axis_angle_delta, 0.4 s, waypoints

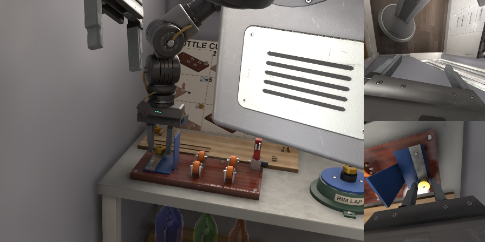R 563 -272 906, 0 0 -100, 91 41 0, 36. L 393 45 1222, -42 34 -84, -19 88 44, 110. Camera -72 497 1358, 56 -75 -35, -79 -61 5

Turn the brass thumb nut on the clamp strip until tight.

right position: 0.0 0.0 0.0; rotation: 0.00 0.00 -1.00 52.0; gripper: 2.3
left position: 0.0 0.0 0.0
